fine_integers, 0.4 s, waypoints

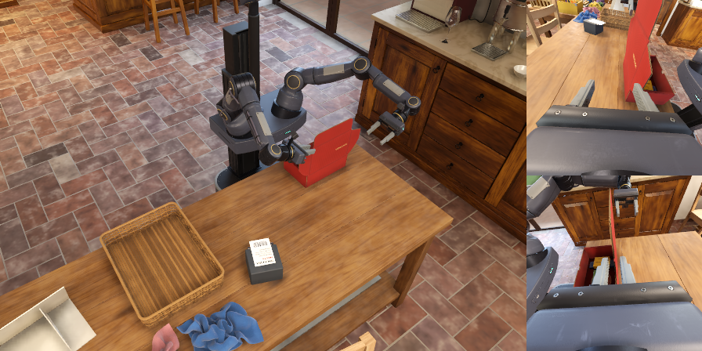R 551 -126 986, -2 93 -38, 100 1 -3, 20. L 613 208 932, -2 -93 -37, -100 0 5, 71. Base. Camera 1478 -1024 2112, -58 41 -71, 58 81 0
55101,-12603,98604,-14895,-14733,-9720,2012,61318,20805,93198,14978,-14521,9541,7092,0,0,0

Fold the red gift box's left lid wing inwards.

55049,-9804,97629,-14914,-14737,-9713,12,60472,18547,93041,15026,-14575,9709,7092,-8,21,5
